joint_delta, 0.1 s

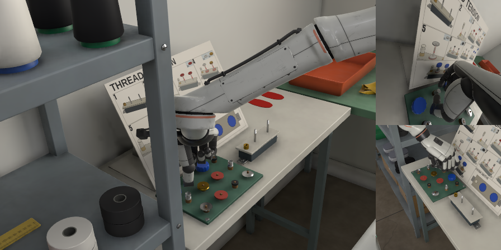R joints -36 16 105 -63 71 85, 583 218 23, 1 0 -100, 70 -72 0, 12, tips 25 43 154, 25 91 156, 9 61 105, -14 57 94, -30 56 84. Torso joints 304. Base. Camera -41 831 656, 62 -62 -48, -72 -69 -5

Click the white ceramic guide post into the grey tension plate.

R500503501499498504499t500500500i500500500m500500500l500500500 B500500500
